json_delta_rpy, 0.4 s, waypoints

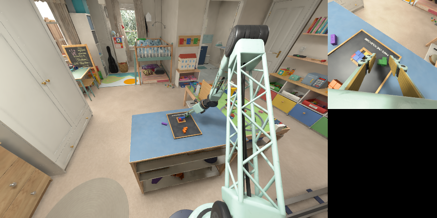R 887 -224 61, 52 32 -79, 52 -85 0, 55. Camera 65 193 816, 77 -15 -62, -19 -98 0

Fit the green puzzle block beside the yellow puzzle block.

{"arm": {"position": {"x": 2.0, "y": 0.3, "z": -1.9}, "rotation": {"roll": -0.1, "pitch": -0.1, "yaw": -0.1}}}
